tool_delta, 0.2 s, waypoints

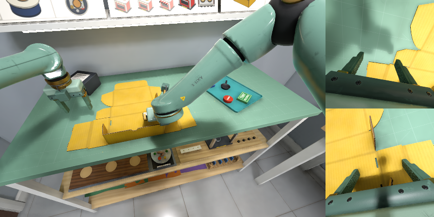R -12 420 364, -12 82 57, 98 0 21, 110. L -351 383 375, 0 100 0, 98 0 21, 80. Base. Head -11 46. Camera 438, 0 72 70, 100 0 0

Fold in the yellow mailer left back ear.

R495500508500502500501 L495495535500500500500 B500501500
